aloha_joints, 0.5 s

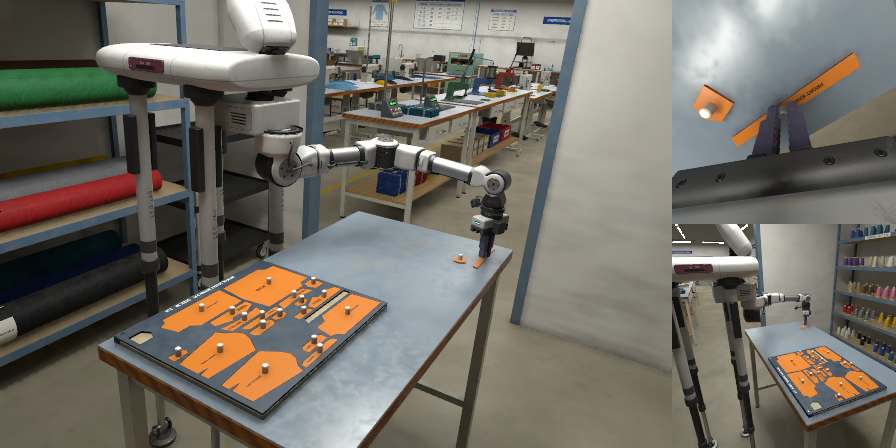R joints -67 92 96 71 86 86 22, 772 332 20, 0 0 -100, 42 91 0, 11. Torso joints 598. Base. Camera 1100 -1130 622, -47 81 -35, 85 52 6
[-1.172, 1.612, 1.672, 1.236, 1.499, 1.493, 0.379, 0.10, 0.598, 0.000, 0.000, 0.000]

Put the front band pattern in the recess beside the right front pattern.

[-1.195, 1.682, 1.625, 1.314, 1.449, 1.551, 0.322, 0.00, 0.598, 0.000, 0.000, 0.000]
